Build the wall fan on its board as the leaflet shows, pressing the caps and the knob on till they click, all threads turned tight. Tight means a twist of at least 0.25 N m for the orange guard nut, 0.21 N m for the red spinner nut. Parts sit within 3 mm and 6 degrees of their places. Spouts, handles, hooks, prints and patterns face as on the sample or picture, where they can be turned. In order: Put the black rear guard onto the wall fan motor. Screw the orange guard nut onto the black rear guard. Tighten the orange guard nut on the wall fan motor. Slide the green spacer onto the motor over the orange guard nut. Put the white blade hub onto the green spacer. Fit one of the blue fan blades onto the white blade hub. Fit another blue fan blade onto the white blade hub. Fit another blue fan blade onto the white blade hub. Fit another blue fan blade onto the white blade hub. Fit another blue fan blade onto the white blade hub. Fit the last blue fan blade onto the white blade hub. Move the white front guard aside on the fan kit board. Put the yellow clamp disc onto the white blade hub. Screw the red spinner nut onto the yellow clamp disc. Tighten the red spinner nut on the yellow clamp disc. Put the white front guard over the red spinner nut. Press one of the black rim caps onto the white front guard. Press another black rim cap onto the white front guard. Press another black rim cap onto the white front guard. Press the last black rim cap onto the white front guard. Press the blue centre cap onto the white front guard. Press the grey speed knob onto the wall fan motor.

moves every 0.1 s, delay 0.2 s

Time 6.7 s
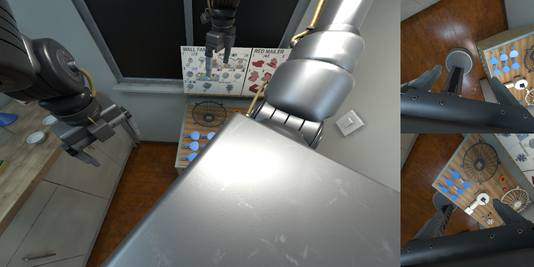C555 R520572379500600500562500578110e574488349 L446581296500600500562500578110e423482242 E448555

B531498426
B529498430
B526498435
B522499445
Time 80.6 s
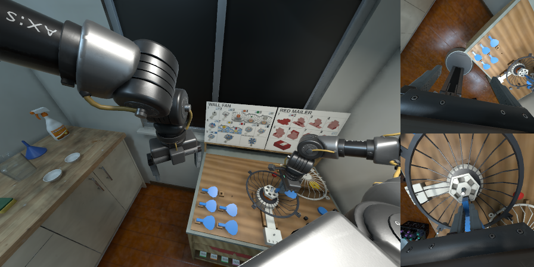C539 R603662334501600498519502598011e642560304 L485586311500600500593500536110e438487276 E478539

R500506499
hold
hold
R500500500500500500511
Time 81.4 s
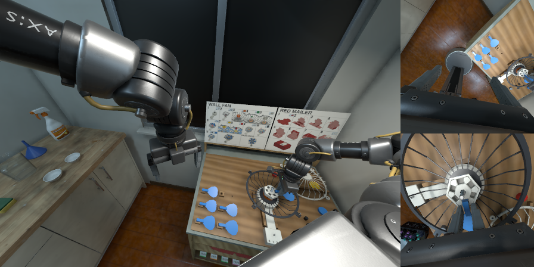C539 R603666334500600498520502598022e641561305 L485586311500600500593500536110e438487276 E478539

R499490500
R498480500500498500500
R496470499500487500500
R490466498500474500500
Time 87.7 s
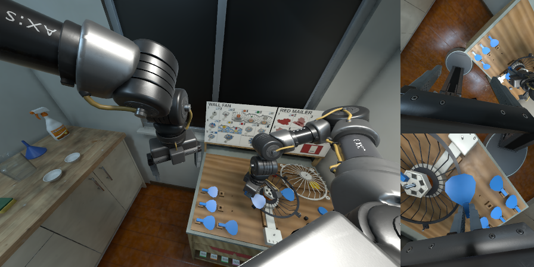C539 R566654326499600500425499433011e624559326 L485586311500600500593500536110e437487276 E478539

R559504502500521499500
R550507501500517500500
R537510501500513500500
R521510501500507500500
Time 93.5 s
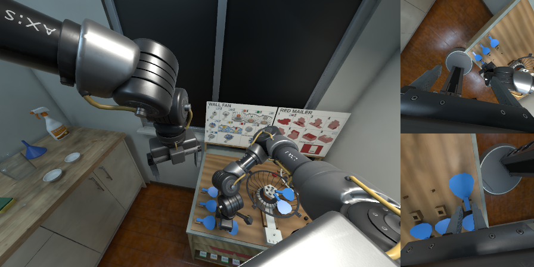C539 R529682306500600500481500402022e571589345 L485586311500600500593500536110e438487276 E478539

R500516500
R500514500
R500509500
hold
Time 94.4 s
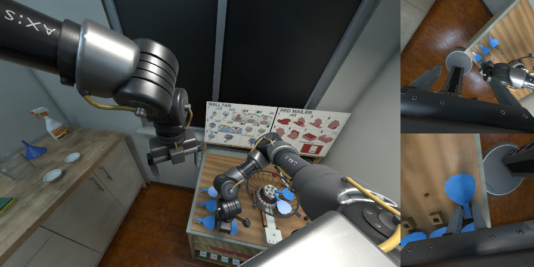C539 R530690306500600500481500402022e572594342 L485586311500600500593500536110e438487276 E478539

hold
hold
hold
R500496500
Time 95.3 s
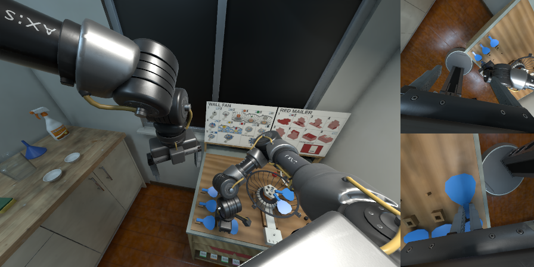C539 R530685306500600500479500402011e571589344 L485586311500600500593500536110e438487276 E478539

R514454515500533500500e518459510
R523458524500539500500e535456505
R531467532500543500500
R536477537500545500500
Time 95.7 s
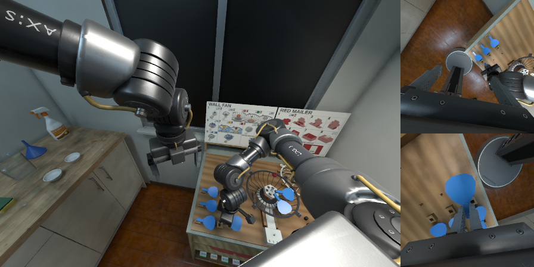C539 R533669310500600500448500415011e578575348 L485586311500600500593500536110e438487276 E478539

R540485538500546500500
R542491536500545500500
R545492532500545500500
R548492526500545500500
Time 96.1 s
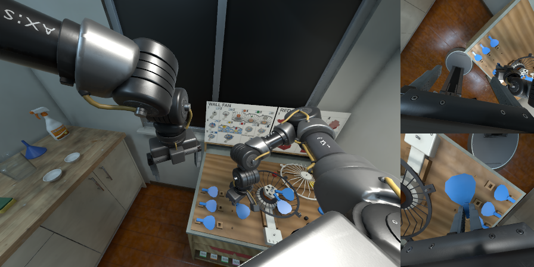C539 R547660323500600500409500459011e602564341 L485586311500600500593500536110e437487276 E478539

R553491516500545499500e555488464
R557491506500545499500e553488459
R556493498500541500500
R552496493500537500500
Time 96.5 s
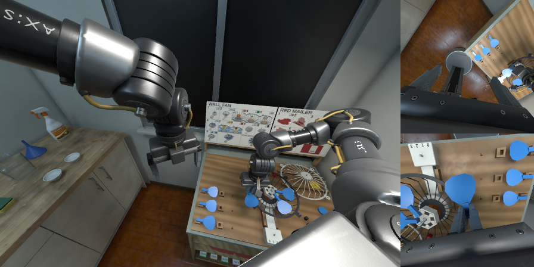C539 R567657332500600500402500519011e623560327 L485586311500600500593500536110e438487276 E478539

R542502492500529499500
R528507494500520499500
R514509498500511499500
R505505500
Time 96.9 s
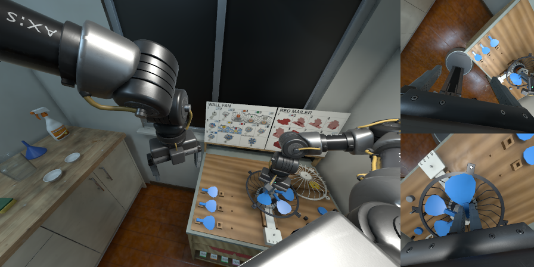C539 R585657330500600500421500561011e636559312 L485586311500600500593500536110e437488277 E478539

hold
R500500500500500500500
hold
R500501499
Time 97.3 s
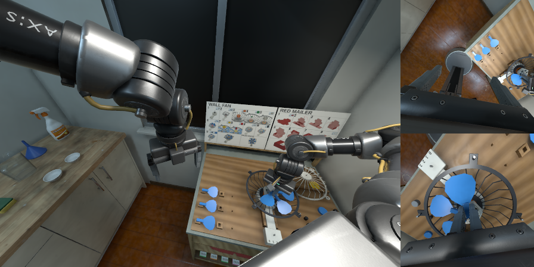C539 R588658329500600500425500566011e638560311 L485586311500600500593500536110e438487276 E478539

R499506499
R499512499
R499514500
R500513500
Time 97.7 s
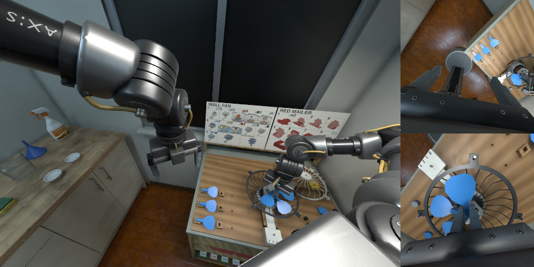C539 R588660329500600500425500566011e637561312 L485586311500600500593500536110e437487276 E478539

R500511500
R500510499
R500507499
hold
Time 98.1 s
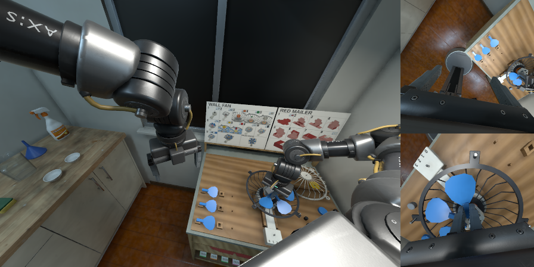C539 R588665329500600500425500566011e636562313 L485586311500600500593500536110e438487276 E478539

hold
hold
hold
R500500500499500500511
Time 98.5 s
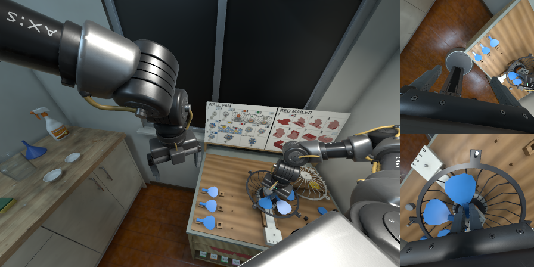C539 R588666329500600500425500566011e636562313 L485586311500600500593500536110e438487276 E478539

hold
hold
hold
R500496500
R500488500
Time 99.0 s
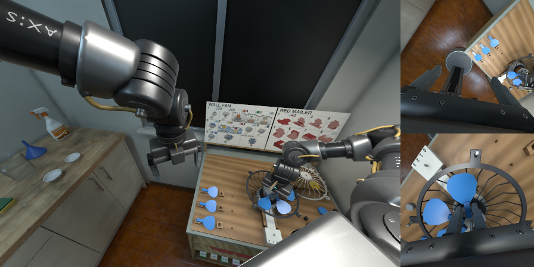C539 R588666329500600499425501566022e636562313 L485586311500600500593500536110e438487276 E478539

R495478501500495500500
R486472503501487500500
R472476506500478500500e484493521
R457488511500470500500e468495538
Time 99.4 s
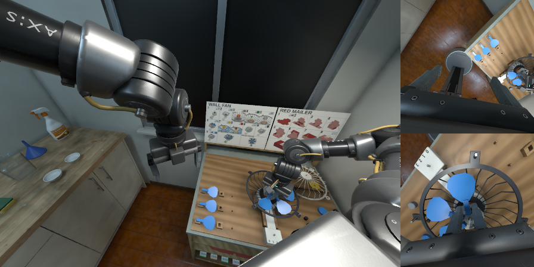C539 R587661329500600499422500563022e636560313 L485586311500600500593500536110e437487276 E478539

R448501514500464500500
R445511515500460500500
R446517514500458500500
R448520513500458500500
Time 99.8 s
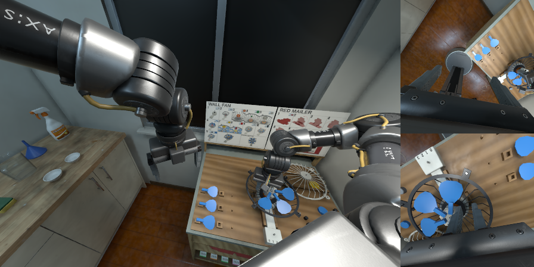C539 R571656334500600500403500526022e621560329 L485586311500600500593500536110e438487276 E478539

R448520513500457500500e444513532
R448521513500457500500e445511528
R448521513500457500500e445511523
R448522513500457501500e446512518
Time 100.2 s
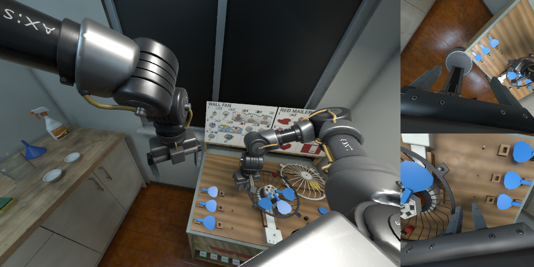C539 R550664340501600500405501469022e599565342 L485586311500600500593500536110e437487276 E478539

R448521513500457501500
R449521513501459500500
R451520512501462500500
R454519512500467501500
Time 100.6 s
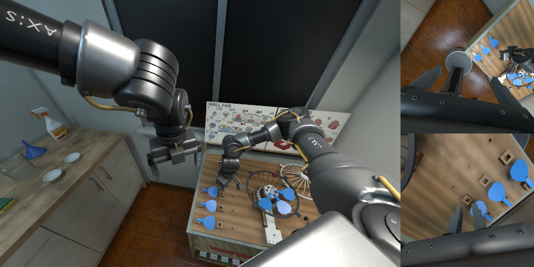C539 R531673345500600499437500423022e578570348 L485586311500600500593500536110e438487276 E478539

R461516510500474501500
R470511508500481501500
R482506504501488500500
R493503502
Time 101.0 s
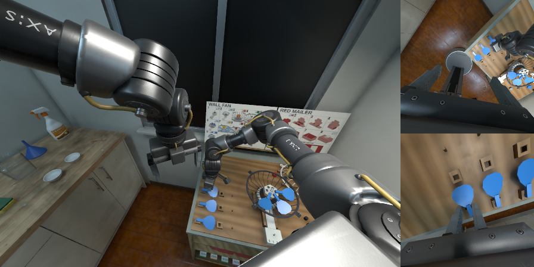C539 R514680349500600499473500404022e561574350 L485586311500600500593500536110e438487276 E478539

R499501500
hold
hold
R500506500
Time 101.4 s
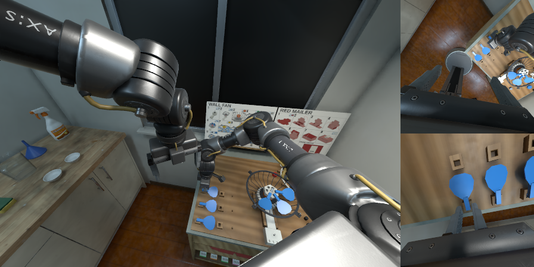C539 R510681350500600500481500402022e559574350 L485586311500600500593500536110e438487276 E478539

R500512500
R501517500
R500517500
R500515500500501501500
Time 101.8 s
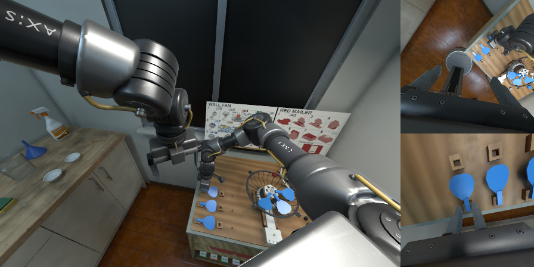C539 R511684350500600500481500402022e558577349 L485586311500600500593500536110e438487276 E478539

R500511499
R500506500
hold
hold
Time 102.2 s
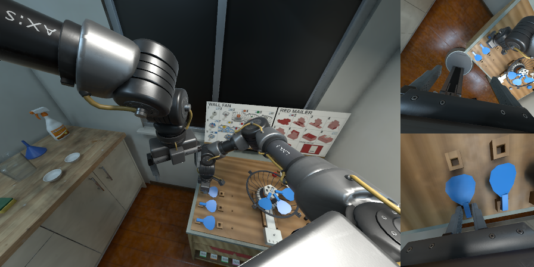C539 R511690350500600500480500402022e558580348 L485586311500600500593500536110e438487276 E478539

hold
R500499500500500500478
hold
hold
R500500499
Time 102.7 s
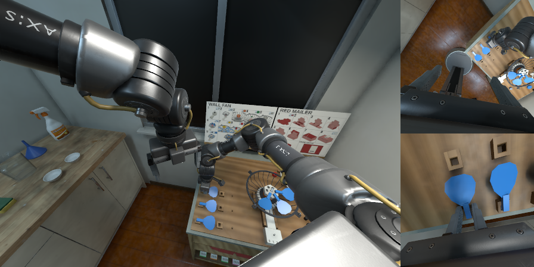C539 R511690350499600500480500402012e558580348 L485586311500600500593500536110e438487276 E478539

hold
hold
R500496500
R500490500
R500482500500502500500
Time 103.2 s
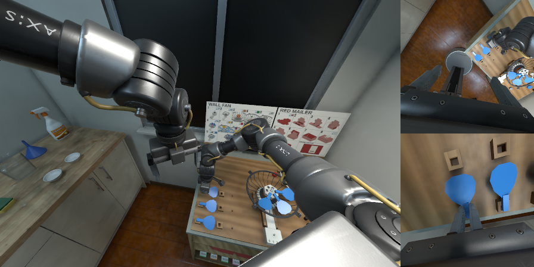C539 R511689350500600500480500402011e558580348 L485586311500600500593500536110e438487276 E478539

R501475500500506500500
R505468499500515500500
R510463498499527500500e519479504
R517462497499537500500e525479503
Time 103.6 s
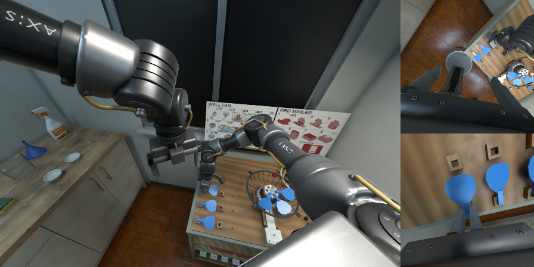C539 R511680350499600500471500404011e561575349 L485586311500600500593500536110e438487276 E478539

R526464496499543499500e533481501
R533470495500546499500e536484499
R535476495500546500500
R537482494500546500500
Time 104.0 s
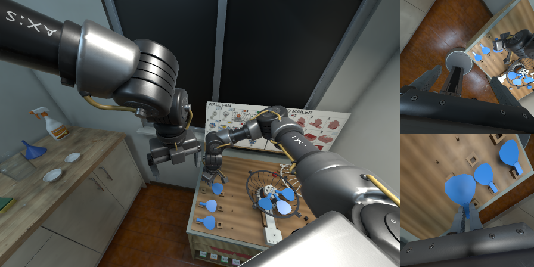C539 R520667349500600500426500432011e573567350 L485586311500600500593500536110e438487276 E478539

R538486494499546500500
R538490494499546500500
R538492494500545500500
R539494493500545499500e539496486
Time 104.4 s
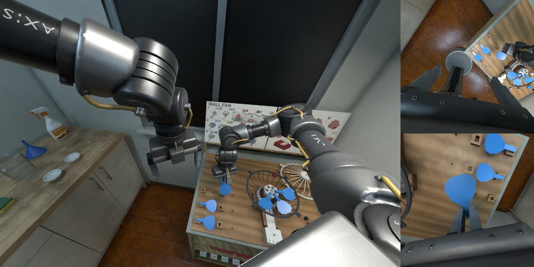C539 R534660346499600500401499488011e589565346 L485586311500600500593500536110e438487276 E478539

R539494493500546499500e538494485
R539495494499546500500e538495482
R539495494500546500500e539496480
R539495494500545500500e538496478
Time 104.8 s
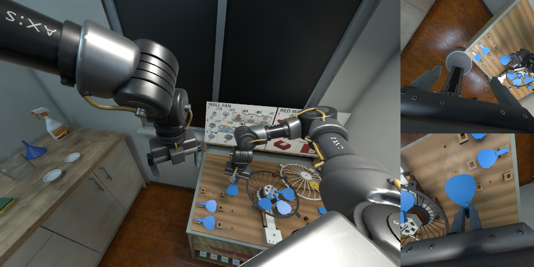C539 R550658344500600500412500547011e604564340 L485586311500600500593500536110e438487276 E478539

R540496493500545500500e537496476
R542496493499545500500
R543497493499546500500
R543498493500544500500
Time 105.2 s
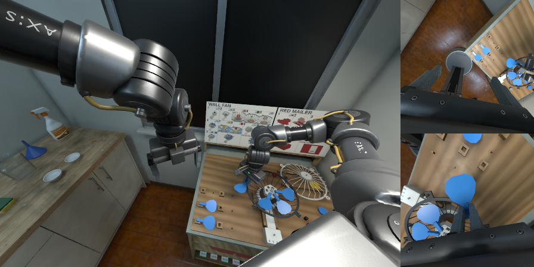C539 R565657341500600500455500589011e619562330 L485586311500600500593500536110e438487276 E478539

R542500493500540499500
R535503494500532499500
R524506496500523500500
R513507498500514500500
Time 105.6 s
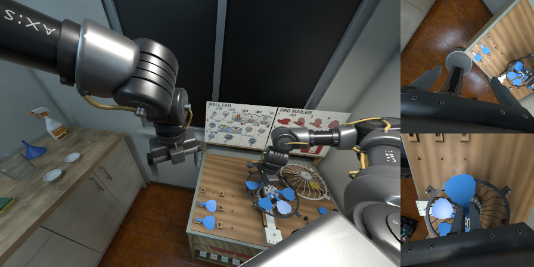C539 R581656339500600500507500600011e631561319 L485586311500600500593500536110e437487276 E478539

hold
hold
hold
hold
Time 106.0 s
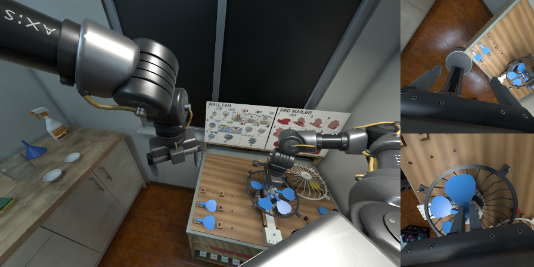C539 R585658338500600500520500598011e634562316 L485586311500600500593500536110e438487276 E478539

hold
R500500500
R500503500
R500509500499500499500
R500513499
R500513500
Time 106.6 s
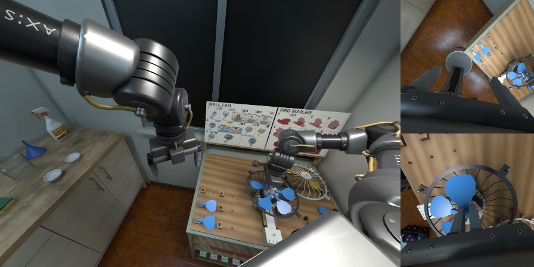C539 R585659338500600500519500598011e633562316 L485586311500600500593500536110e438487276 E478539

R499511500
R500511500
R500508500
R500504500
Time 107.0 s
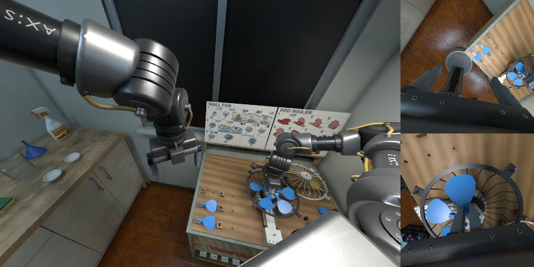C539 R585664338501600499519501598011e632564318 L485586311500600500593500536110e438487276 E478539

hold
hold
hold
R500501499500500500511
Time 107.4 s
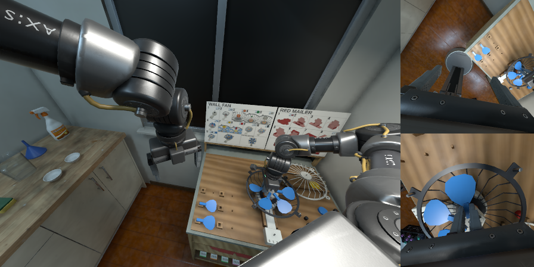C539 R585666338501600499519501598011e632565318 L485586311500600500593500536110e438487276 E478539

hold
hold
hold
R500495500
R500487500
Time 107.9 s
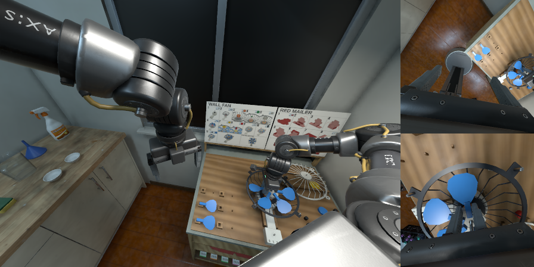C539 R585666338501600499519501598022e632565318 L485586311500600500593500536110e438487276 E478539

R496475500
R490464499e500484502
R478463498e492484511
R462473496e479491524
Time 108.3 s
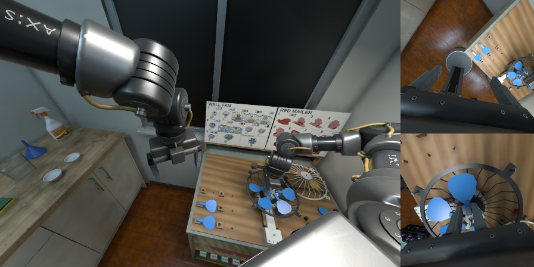C539 R584659338501600499519501598022e632561317 L485586311500600500593500536110e437487276 E478539

R449489495
R445505495
R445516495
R447523495
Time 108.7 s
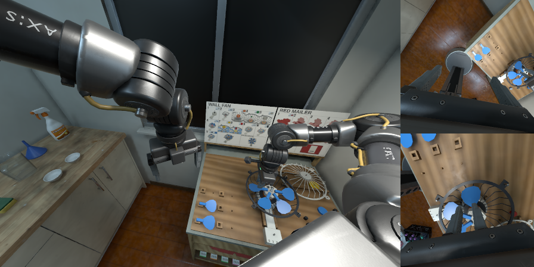C539 R569651337501600499519500598022e621561329 L485586311500600500593500536110e438487277 E478539

R448525494
R448526493501500501500e447521525
R448525494e446520521
R449526494e445520517
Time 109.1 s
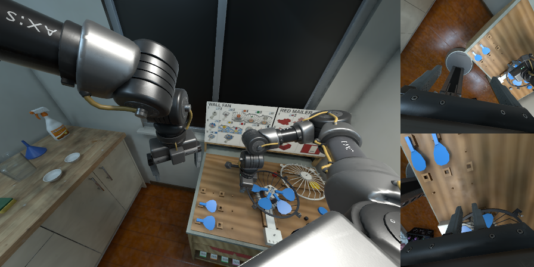C539 R548660335501600499519501598022e600569341 L485586311500600500593500536110e438487276 E478539

R449526495
R449526494
R449525494
R450525494
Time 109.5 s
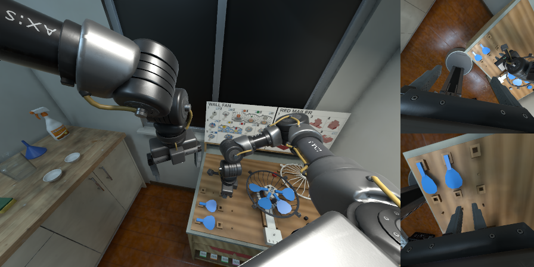C539 R529670333501600500519500598022e579577347 L485586311500600500593500536110e438487276 E478539

R456522495
R465517496
R478510498
hold
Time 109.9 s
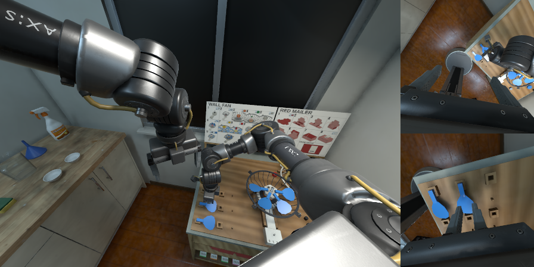C539 R510679331501600500519500598022e561585347 L485586311500600500593500536110e438487276 E478539

hold
R501500500
hold
R500501500
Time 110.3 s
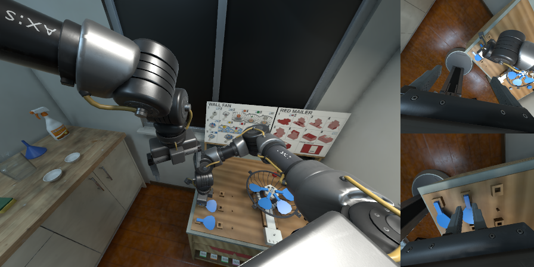C539 R506681331501600500519500598022e558586346 L485586311500600500593500536110e438487276 E478539

R500506500
R500512501500501501500
R501516501
R501517500e499508497
